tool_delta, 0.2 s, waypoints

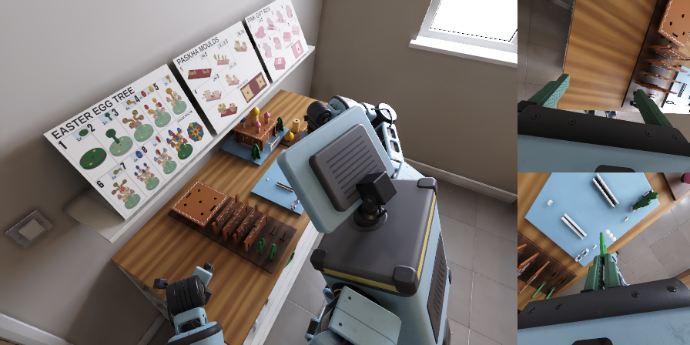R 211 800 833, -1 100 -2, 86 2 50, 5. L -184 819 293, -6 91 40, 44 -34 83, 110. Base. Camera 1858, -1 74 68, 100 1 0

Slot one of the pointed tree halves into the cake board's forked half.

R525549502499500477500 L500500500500500500500 B500500500
